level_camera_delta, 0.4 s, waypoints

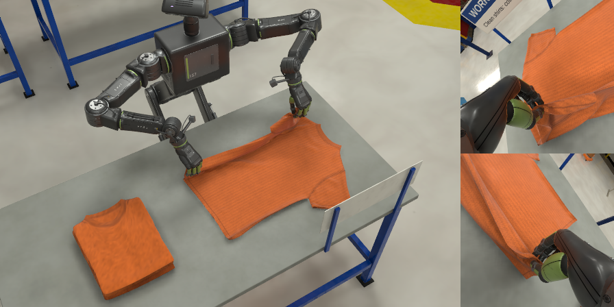R -176 1643 1300, -14 98 11, 78 18 -60, 1, tips 17 43 122, 21 60 125, 4 58 124, -13 56 122, -28 57 109. L 255 1565 1531, -11 98 16, -59 -19 78, 1, tips 15 -42 122, 22 -58 125, 4 -58 124, -13 -53 121, -28 -55 109. Base. Camera 1721, -1 77 64, 100 1 0

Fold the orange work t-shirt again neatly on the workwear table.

R509505484503504503499t500513494i499490497m500497498r501498500l500500500 L521521463503501503499t502486494i498510496m501504498r500500500l500500500 B500500500
